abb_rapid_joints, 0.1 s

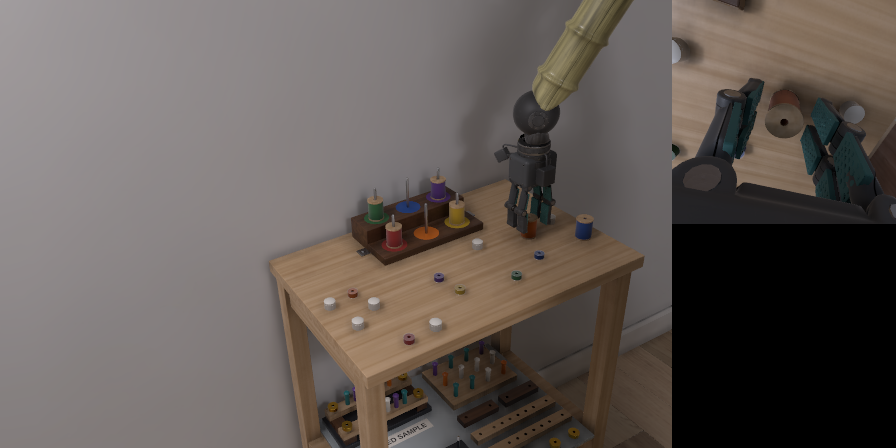R joints 135 11 14 115 -41 -28 53, 662 -170 45, 0 0 -100, -23 -97 0, 50. Torso joints 622. Base. Camera -37 897 776, 68 -54 -50, -66 -75 -8
MoveAbsJ [135.2,11.1,14.3,115.3,-40.7,-27.7,53.3], vmax, fine, tool0;
g_MoveTo 49.8;
Set_torso [622.1];
Set_base [0.0,0.0,0.0];

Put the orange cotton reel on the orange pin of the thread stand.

g_MoveTo 25.8;
Set_base [0.1,0.0,0.0];
